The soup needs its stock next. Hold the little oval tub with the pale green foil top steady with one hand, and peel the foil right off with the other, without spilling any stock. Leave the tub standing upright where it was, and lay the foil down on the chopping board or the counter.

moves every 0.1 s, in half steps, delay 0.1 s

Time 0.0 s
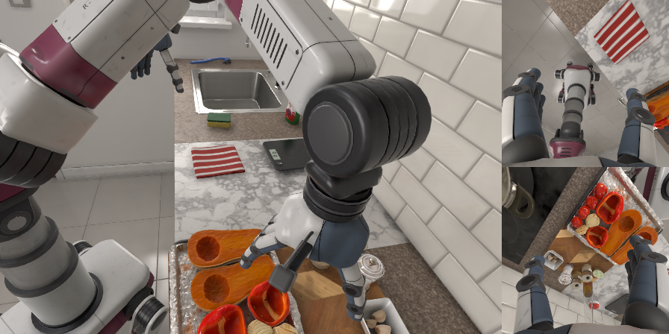C539 R528585299500600500416500554126t500425645i523574647m500574647r477574647e486502362 L447577434500600500584500446126t500576645i523426647m500426647r477426647e370512451

hold
Li500498499r500498499
Li500490495r500490495
Li500486493r500486493
Li500480489r500480489
Li500484491r500484491
Li500487491r500487491
Li500491492r500491492
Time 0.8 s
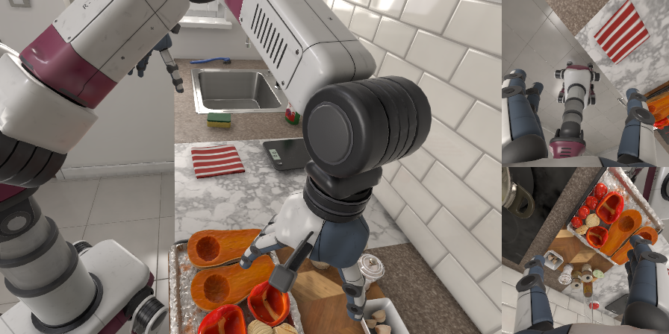C539 R528585299500600500416500554126t500425645i523574647m500574647r477574647e486502362 L447577434500600500584500446126t500576645i523407637m500426647r477407637e370512451

hold
Rt500501500i500499500m500499500r500499500 Lt500499500m500501500
R502504506500496500500t500509500i500491500m500491500r500491500 L503502501499500496500t500491500m500509500
R503512516499488498500t500512500i500488500m500488500r500488500 L508506504494498489500t500488500m500512500
R507520532499478496500t500511500i500489500m500489500r500489500 L513512506490498482500t500489500i500499500m500511500r500499500
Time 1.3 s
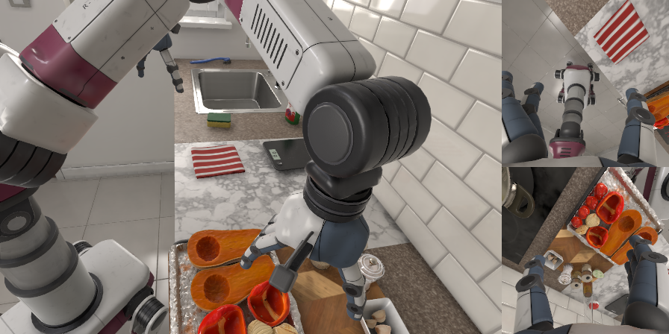C539 R528585299500600500415500553126t500427645i523571647m500571647r477571647e486502363 L447577434501600500584499446126t500574645i523398629m500428647r477398629e369512452

R509526544498470494500t500509499i500490499m500490499r500490499 L518518509487498475500t500491499m500511499
R511532549497464492500t500507499i500489499m500489499r500489499 L522522509485496469500t500492500m500511500
R511534549495462493500t500506500i500489500m500489500r500489500 L522522509482496468500t500493500m500511500
R512534551495462493500t500506500i500488500m500488500r500488500 L522520509482496468500t500494500m500512500
R512532551498464494500t500507500i500487500m500487500r500487500 L522520509482496468500t500493500m500512500
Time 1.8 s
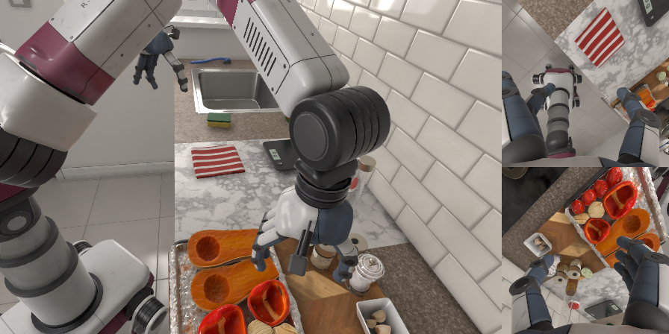C539 R530592310505600498404506528095t500441645i523553646m500553646r477553646e482503368 L453582435524596488582474450095t500559645i523397629m500447647r477397629e362519460

R513532549498464494500t500508500i500489500m500489500r500489500 L522522509484496467500t500493499m500512500
R513534549498464494500t500509500i500495500m500495500r500495500 L522522509484496467500t500492499m500512500
R511534549497464492500t500510500i500497500m500497500r500497500 L524524508483496470500t500491500m500512500
R511532549497464492500t500510500i500498500m500498500r500498500 L525524510483496470500t500491500m500512500
R511532549498462494500t500499500i500499500m500499500r500499500 L524524508482496468500t500491500m500512500
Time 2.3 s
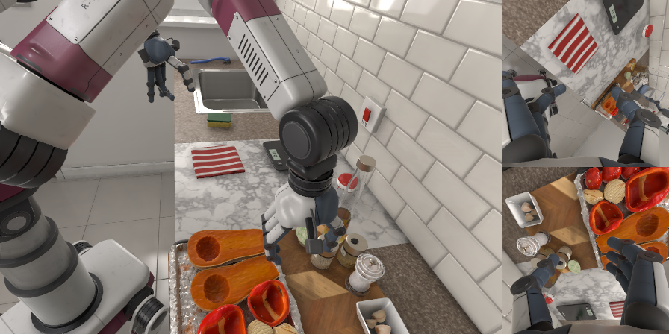C539 R534602323511599498401511494073t500450645i523541647m500541647r477541647e478503372 L460587437550583476572444459069t500550645i523397629m500464647r477397629e353531468

R513534549498462494500t500512499i500491499m500491499r500491499 L524522507482496468500t500491500m500512500
R513534550497464492500t500503499i500499500m500499500r500499500 L524522508484496467500t500490500m500512500
R513534550497464492500 L524524508484496467500t500488500m500510500
R511532549498464494500t500501500 L522524509482496468500t500488500m500505500
R510532547498464494500 L524524508482496468500t500488500m500504500
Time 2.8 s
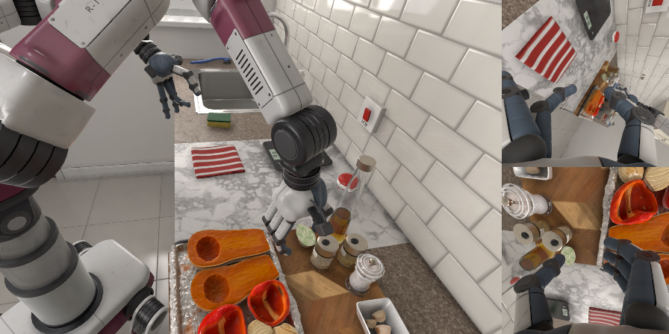C539 R537611337518598500409516461061t500458645i523537646m500537646r477537646e477504374 L467593439572560467553420472040t500537645i523397629m500480647r477397629e347548473

R511530543498466494500 L524524508485496469500t500488500
R509526537498472494500 L524524507485496469500t500487500
R508520529501478496500 L522522507484496472500t500494498i500501501m500510496r500501501
R505514521501484497500 L519520506487496475500t500480492i500503503m500530484r500503503
R502508512499492498500 L515516505491498480500t500496499i500501500m500504499r500501500
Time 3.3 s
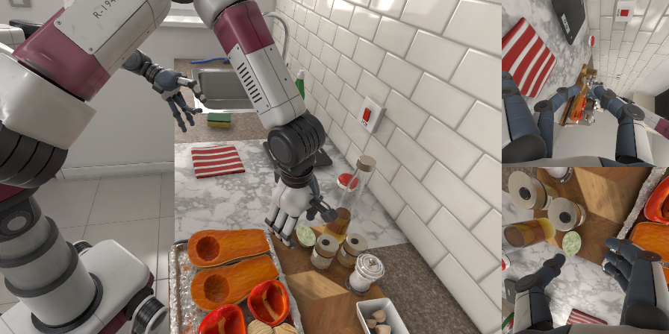C539 R540618347522598504425519437062t500459645i523538647m500538647r477538647e479505374 L473598441587533462530406486019t500522645i523397629m500485646r477397629e344573472

L511510502493498486500t500485495i500502501m500515493r500502501
R500500500500500500500 L505506502495498491500t500503503i500498498m500484507r500498498
hold
hold
hold
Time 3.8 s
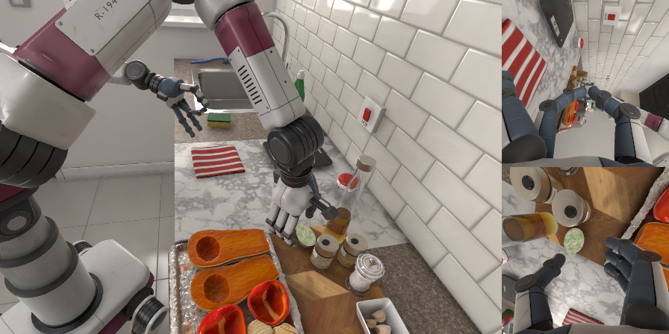C539 R540619349522597505427519434062t500459645i523538647m500538647r477538647e479506375 L476600442590521462519402492006t500514643i523398629m500491644r477398629e344587468

R500502500
R508508504501500502500
R515516505499500504500
R525528510498500507500
R531536515498500507500
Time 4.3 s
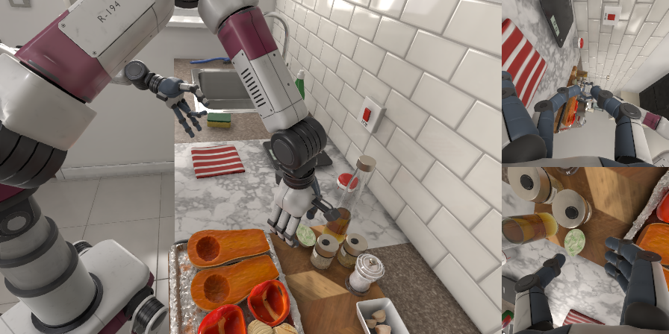C539 R542621349520598504427518434062t500459645i523538647m500538647r477538647e481508375 L476600442590521462519402492015t500517645i523397629m500485646r477397629e344587468

R530542513499500509500
R525544510499500509500
R517540507498500507500
R512534504498500505500
R507526502499500504500
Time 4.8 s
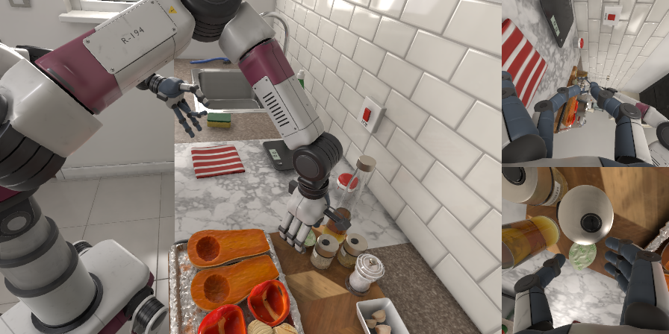C539 R548631352513599503426511434062t500459645i523538647m500538647r477538647e488520378 L476600442590521462519402492015t500517645i523397629m500485646r477397629e344587468

R504518501
R502510499501500502500
R500502500
Rr500501500
hold
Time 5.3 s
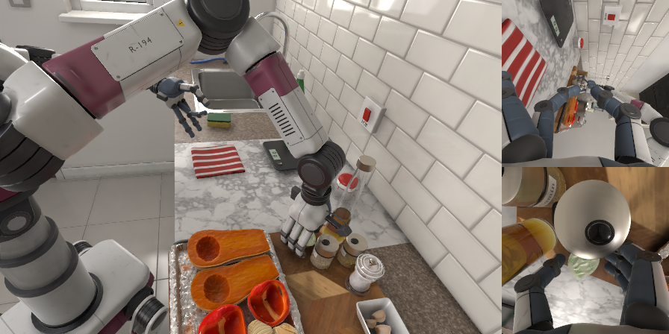C539 R549635352510599502426509434062t500459645i523538647m500538647r477538647e490525378 L476600442590521462519402492015t500517645i523397629m500485646r477397629e344587468

Rt500504500i500496500m500496500r500496500
Rt500505500i500495500m500495500r500495500
Rt500505500
Rt500505500i500495500m500495500r500495500
Rt500505500i500495500m500495500r500495500
Rt500505500i500495500m500495500r500495500
Rt500505500i500495500m500495500r500495500
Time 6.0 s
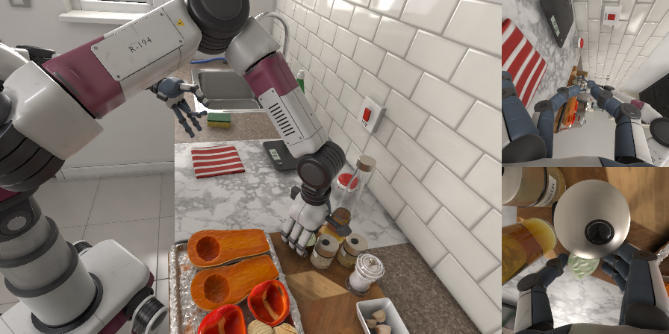C539 R549635352510599502426509434050t500465645i523532647m500532647r477532647e490524378 L476600442590521462519402492015t500517645i523397629m500485646r477397629e344587468

Rt500505500i500495500m500495500r500495500
Rt500505500i500495500m500495500r500495500
Rt500506500i500495500m500495500r500495500
Rt500501500i500495500m500499500r500495500
Ri500495500r500495500
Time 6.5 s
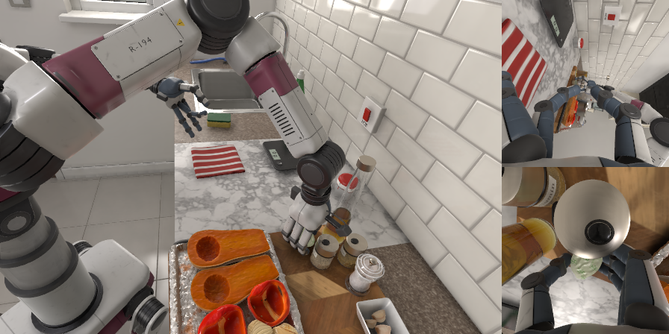C539 R549635352510599502426509434038t500471645i523525647m500527647r477525647e490524378 L476600442590521462519402492015t500517645i523397629m500485646r477397629e344587468

Ri500495500r500495500
Ri500495500r500495500
Ri500495500r500495500
Ri500495500r500495500
Ri500495500r500495500
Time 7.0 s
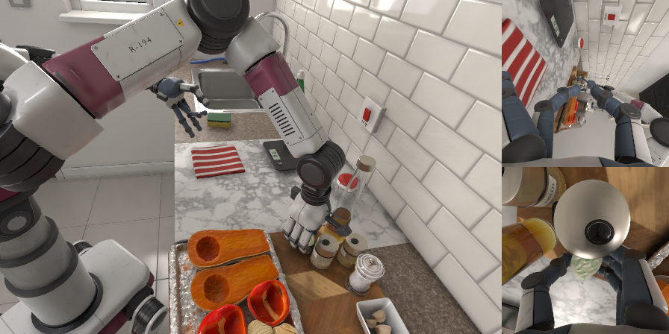C539 R549635352510599502426509434039t500470645i523519647m500527647r477519647e490524378 L476600442590521462519402492015t500517645i523397629m500485646r477397629e344587468

Ri500495500r500499500
Ri500494500r500501500
Ri500494500
Rt500508498i500497498m500496499r500494498
Rt500523492i500492496m500488497r500487496
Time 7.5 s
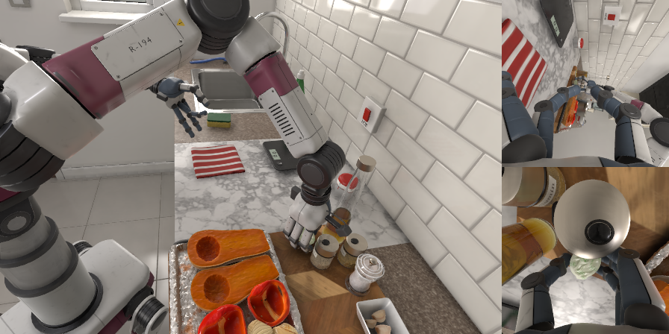C539 R549635352510599502426509434039t500470645i523512647m500527647r477518647e490524378 L476600442590521462519402492015t500517645i523397629m500485646r477397629e344587468

Rt500534485i500486492m500482494r500481492
Ri500485493m500484495r500482492
Rt500526489i500489496m500483495r500480492
Ri500495499m500482494r500479491
Rt500526489i500497500m500481494r500478491
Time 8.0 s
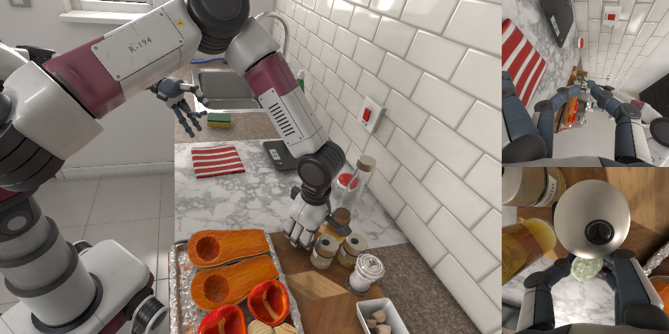C539 R549635352510599502426509434027t500478643i523502642m500523646r477515646e490524378 L476600442590521462519402492015t500517645i523397629m500485646r477397629e344587468

Rt500527488
hold
R500498500t500528487i500495498m500480493r500477490 L501500497
R496486501499500498500t500529486 L506502494498500501500
R493470505501500496500m500479493r500476490 L511502488
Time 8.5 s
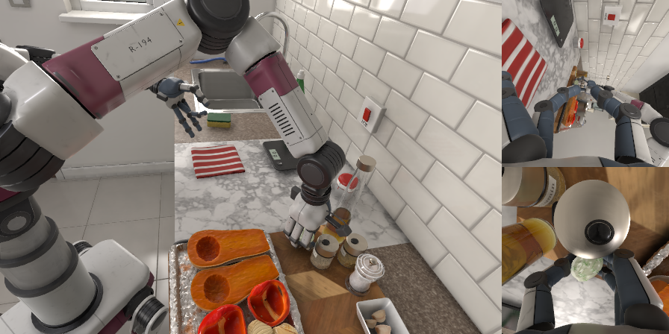C539 R549635352510599502426509434027t500478643i523503643m500523646r477515646e490524378 L476600442590521462519402492015t500517645i523397629m500485646r477397629e344587468

R486446509501498496500r500476489e470452500 L514504480496500501500
R480428515501494496500e456442503 L520504472494502502500
R477426531499480496500i500498499m500479492e445448513 L521506469494502502500
R475436549497464499500 L522506471494500502500
R475448562497456503500i500499500r500476488 L522506471494500502500
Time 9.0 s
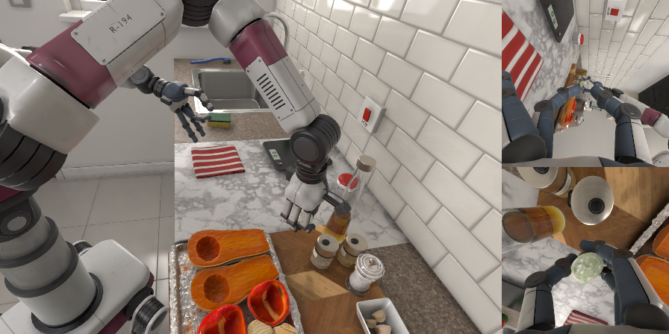C539 R545621356514599503431512429025t500480643i523501643m500522646r477515647e481513379 L480602436590520460520402496015t500517645i523397629m500485646r477397629e349587467

R478460563496454506500t500523490i500502501m500481493r500478490 L524506471494500502500
R479472560493452505500t500520492i500504502m500483494r500480491 L524508471494500502500
R481480560493452505500t500518493i500504502m500484494 L524506471494500502500
R481488555496452506500i500502501 L521506469
R482494553496452506500 L521506469496500501500
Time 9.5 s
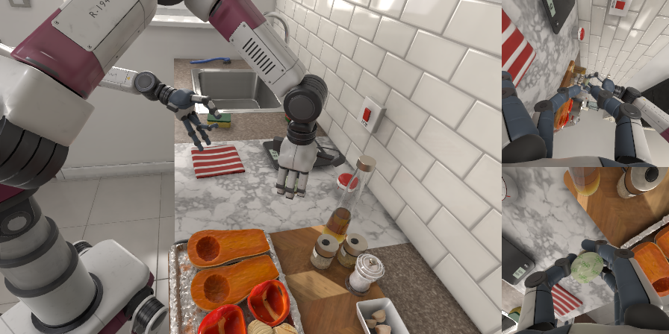C539 R539611372509600503466506406026t500479643i523504644m500522646r477515647e469508384 L486603428589520459522402501015t500517645i523397629m500485646r477397629e356586465

R482498551496452506500 L522506471494500502500
R482498551495452504500 L524506471494500502500
R482498551495452504500 L522506473494500502500
R483498548496452506500 L522506471494502502500
R484498550496452506500 L522506471494502502500
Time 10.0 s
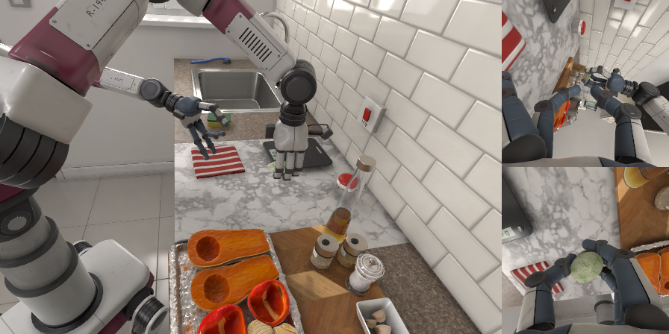C539 R534610386504600501510501401026t500479643i523505645m500522646r477514647e465508386 L492605420589519458523403505015t500517645i523397629m500485646r477397629e363586463

R482500551495452504500 L523506469494500502500
R482500551497452503500 L523506469494500502500
R482498551496452506500 L522506471494500502500
R484498550496452506500 L522506471494500502500
R484498550495452504500 L522506473494500502500
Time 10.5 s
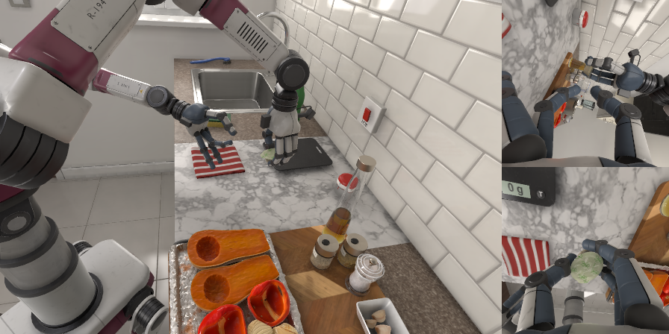C539 R529609400500600497552498415026t500479643i523505645m500522646r477514647e463510389 L498606412588518456525404510015t500517645i523397629m500485646r477397629e370587458

R485498543497458503500 L519506474
R487498534497468503500 L515504478496500501500
R490500525499476503500 L512504485
R494500519498484501500 L507502491
R497500510500492500500 L503502497
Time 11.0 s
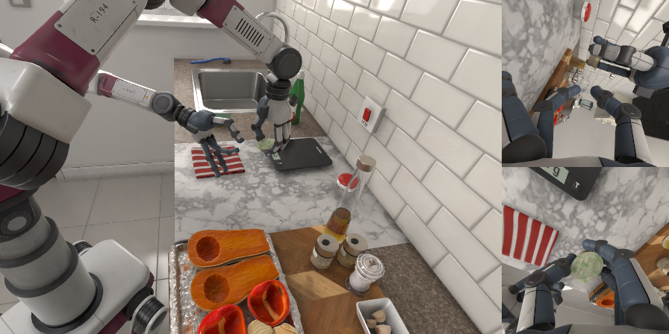C539 R525609410498600493578497438026t500479643i523505645m500522646r477514647e461512391 L503608406588518455526405514015t500517645i523397629m500485646r477397629e376588454

R499500503
hold
R500500500500500500500t500518493i500501501m500484494
R500500500 L502500499
L508498499498502501500e506508492
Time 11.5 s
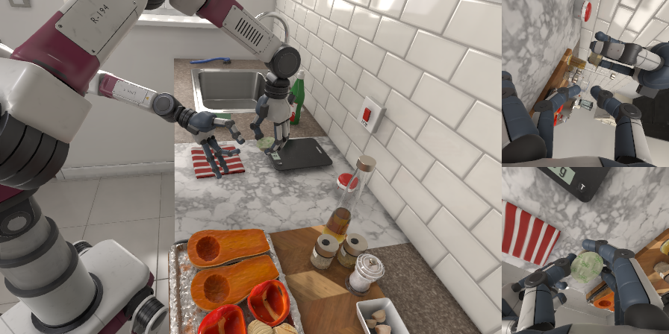C539 R525609411498600493581497441026t500479643i523505645m500522646r477514647e461512391 L503608406588518455526405514015t500517645i523397629m500485646r477397629e376588454

Ri500493496m500485495r500481492 L516498498498504501500e510522480
L525500500497506499500e518534466
L532500501497508499500
Ri500499499m500484494r500480490 L535500498497508499500
Ri500501500 L534498499497506499500
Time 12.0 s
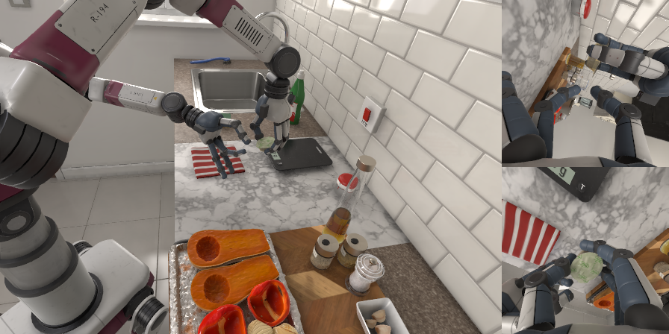C539 R525609411499600493581497441026t500479643i523501643m500522645r477514647e461512391 L508608406586517451527405514015t500517645i523397629m500485646r477397629e380594448

L527498499
L520500497
L514500497
L510500499
hold
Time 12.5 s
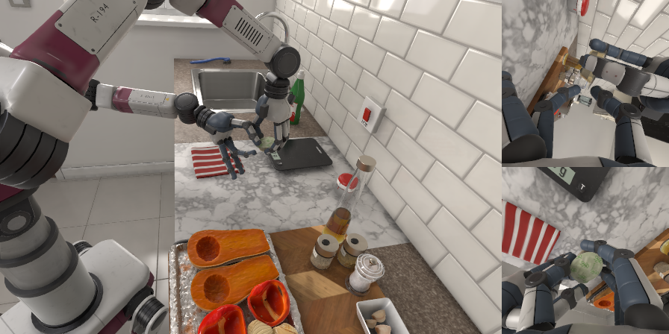C539 R525609411499600493581497441026t500478643i523502643m500522645r477514646e461512391 L515608405584516448527405515015t500517645i523397629m500485646r477397629e386595440

hold
hold
Lt500495500m500504500
hold
Ri500501501 Lm500504500
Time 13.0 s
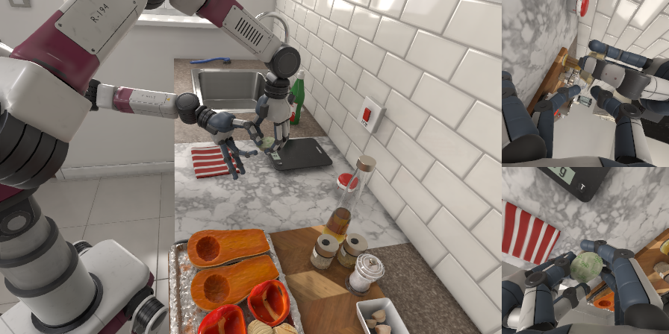C539 R525609411499600493581497441026t500478643i523502643m500522645r477514646e461512391 L516607405584516449527405515014t500517645i523397629m500485646r477397629e387595440

Lt500495500m500505500
Lt500495500
Lt500501500m500505500
Lt500501500m500505500
Lt500497499m500503499
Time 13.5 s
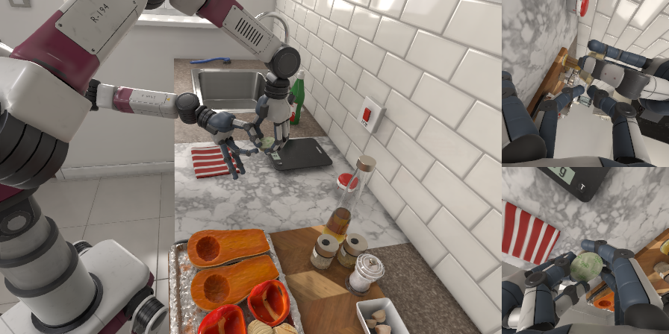C539 R525609411499600493581497441026t500478643i523503644m500522645r477514646e461512391 L516607405584516449527405515002t500511645i523397629m500492646r477397629e387595440

Lt500489495i500504503m500513493r500504503
Lt500481491i500506505m500523486r500506505
L500498500t500484493i500506505m500519489r500506505
Rt500520493i500499500m500483494r500479490 Lt500486494i500506505m500517491r500506505
Rt500523491i500497499m500481493r500477489 L500496500i500506505m500518490r500506505
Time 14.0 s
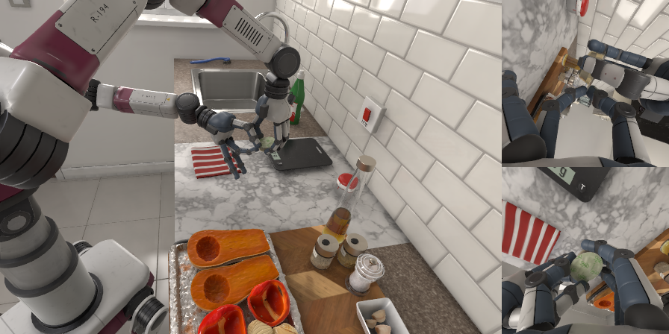C539 R525609411499600493581497441026t500478643i523503644m500522645r477514646e461512391 L516607405584516449527405515000t500509644i523402633m500496645r477402633e387595440

Rr500478489 L498494501i500507505r500507505
Rt500519493i500501500m500484494r500480490 L498492501t500486493i500507504m500520489r500507504
Rt500520492i500501500m500483494r500479490 L500492500t500485492i500507504m500522487r500507504
Rt500524490i500498499m500482493r500478489 L499492498t500483491i500507504m500525484r500507504
Rt500527488i500495498m500480492r500477488 L499492498t500481489i500507504m500528481r500507504
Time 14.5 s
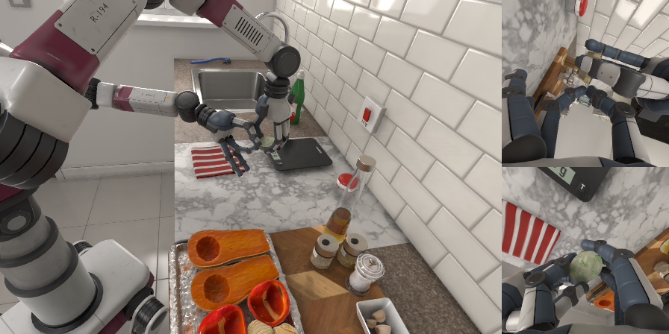C539 R525609411498600493581497441026t500478644i523503644m500521645r477513646e461512391 L516606405584516449527405515000t500508644i523412640m500495645r477412640e387594440

Rt500529486i500494497m500479491r500476487 L498490501t500479488i500507504m500531479r500507504
Rt500527488i500493497m500485496r500483494 L498492501i500507503r500507503
Rt500522490i500497498m500488497r500485495 Lt500478488m500531479
Rt500522491i500498499 L500496500
Rt500522491m500486497r500483494
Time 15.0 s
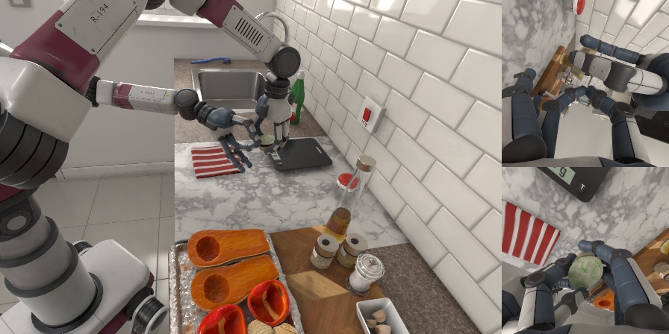C539 R525609411498600493581497441025t500479643i523499642m500522646r477515647e461512391 L515604405584516449527405515000t500508644i523421644m500496645r477421644e387593442

hold
hold
hold
hold
L492496496
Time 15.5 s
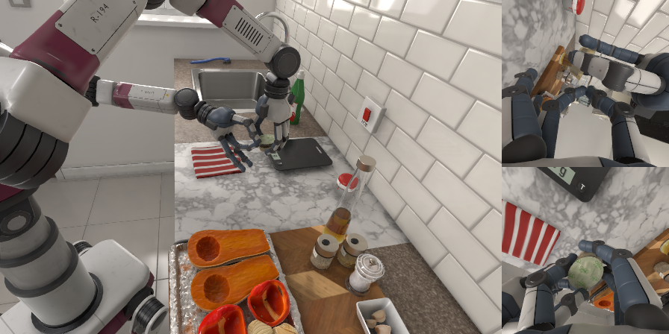C539 R525609411498600493581497441026t500480643i523500642m500523647r477515648e461512391 L515604405584516449527405515000t500508644i523422645m500496645r477422645e387593442

R498500501t500517493i500499500m500487496r500484494 L480492492t500482490m500527483
Rt500514495i500501501m500488497r500486495 L457490485t500484492m500524486
Rt500511496i500502501m500490497r500487495 L440492481496500501500t500486493m500521488
R501500497500502500500t500510497i500502502m500491498r500488496 L440498479485496512500t500487494m500520489
R504502492500506500500t500509497i500502501 L451506481470492523500m500519490
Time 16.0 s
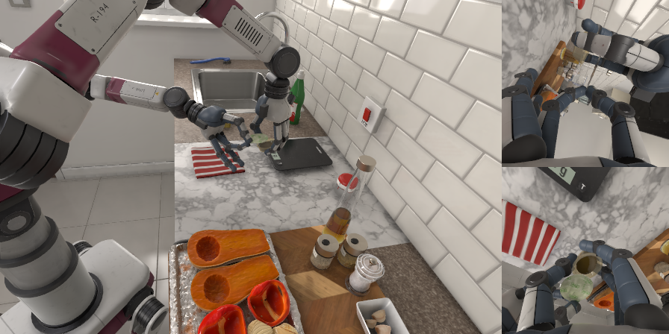C539 R525609411498600493581497441026t500479643i523501643m500523647r477516648e461512391 L507602402585516449527405516000t500508644i523422645m500495645r477422645e380590449

R506506481500516500500t500508497i500502501m500492498r500489496 L473514488459488534500t500488494m500518490
R509508471502526499500t500508498 L492518494453484540500m500517491
R513508459502534499500r500490497 L501520496451484542500t500489495
R515510452502540499500t500508498i500501501m500493498 L501520496453484540500
R514512450502544499500t500508498 L501520497453484540500
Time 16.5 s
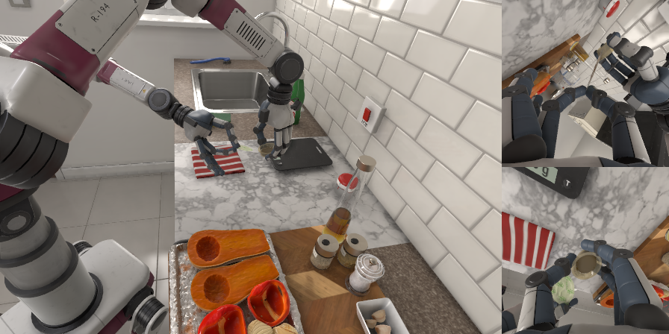C539 R527611405498600494569498428027t500478644i523503644m500523647r477515648e462512391 L501606399585523452548429552000t500508644i523422645m500495645r477422645e380574457

R516512450502544499500 L501520497451484541500
R516512450502544499500 L501520497451484542500m500516491
R516512448502544499500 L501518497453484542500
R514510450502544499500 L501520497453484540500
R514510450504544499500 L499520498453482540500e510498492
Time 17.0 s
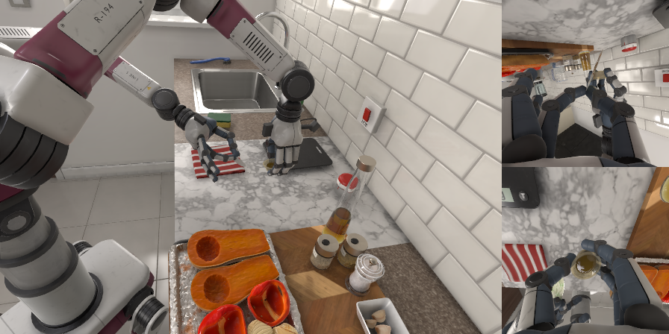C539 R531614392496600498535499406027t500477644i523503645m500522647r477515648e467512388 L501611399582533452555480581000t500508644i523422645m500495645r477422645e384567455

R514512450504544499500 L499520498454478539500e512494492
R516512448502544499500 L501520496454474539500e514482491
R516512448502544499500 L501520496454472537500e516474490
R516512450502544499500 L501520497454470537500e519472487
R514512450502544499500 L499520498456470537500
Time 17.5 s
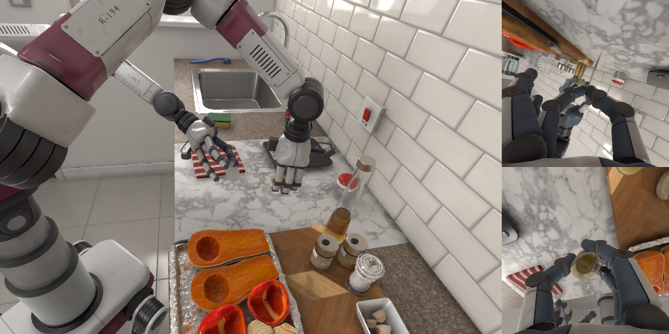C539 R535617378497600502494502400027t500477644i523503645m500522647r477515648e473512385 L501617398578541453535534587000t500508644i523422645m500495645r477422645e387564453

R514510450502544499500 L501518497456470537500
R514512450502544499500 L501520496456470537500
R516512450502544499500 L501518497456470539500
R514512450502542499500 L501520496456470539500e512490487
R516512448502542499500 L501518497456470537500
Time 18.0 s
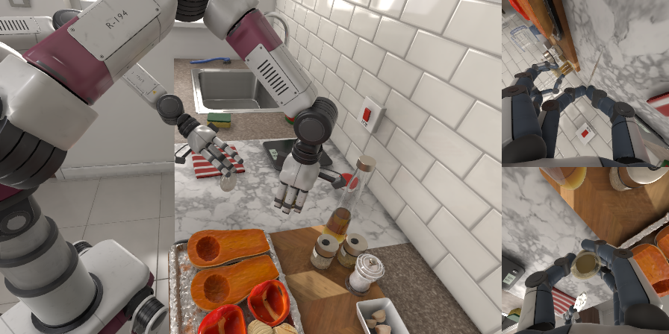C539 R539620365499600505455504411027t500477644i523503645m500522647r477515648e480513381 L501622397576548456493573568000t500508644i523422645m500495645r477422645e391558449

R519520451502542499500 L499522498453466540500
R522530454502538499500 L501524497454468539500
R527544467502526499500 L501532497459470534500e507522491
R528554482 L501542497464474530500
R525550491 L500546500472480523500
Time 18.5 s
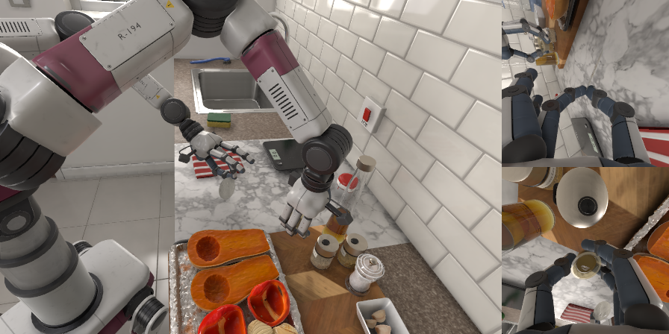C539 R545627353501600508427506432027t500477644i523503645m500522647r477515648e488519376 L501629396571555456453583529000t500508644i523422645m500495645r477422645e394559446

R520540495499500498500t500509497 L500546500482484515500
R512524498t500508498i500501500 L500534500490490508500
R506512500 L500518500495496504500
R502504499
L500502500
